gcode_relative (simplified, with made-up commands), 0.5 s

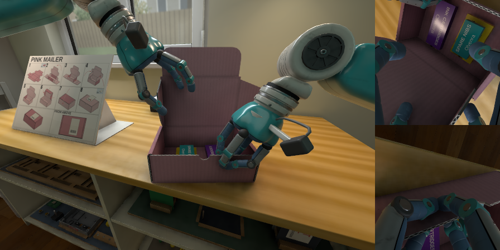R 395 -78 56, 0 47 -88, 70 63 33, 0, tips 0 -6 121, 7 0 123, 0 8 123, -8 0 122. L 467 34 174, 12 -55 -83, -90 30 -33, 87, tips 0 50 123, 49 0 123, 0 -51 123, -52 0 123. Base. Head 0 24. Camera 169 0 238, 91 0 -41, 0 -100 0

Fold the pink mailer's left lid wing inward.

T1 G91 G1 X0.0 Y0.0 Z0.0 A0.0 B0.0 C0.0 S0.6
T2 G91 G1 X-7.7 Y-8.9 Z2.0 A-6.5 B-6.3 C-15.9 S86.3
T2 M100 (middle) 0.0 1.3 0.1
T2 M100 (ring) 2.2 0.0 -0.1
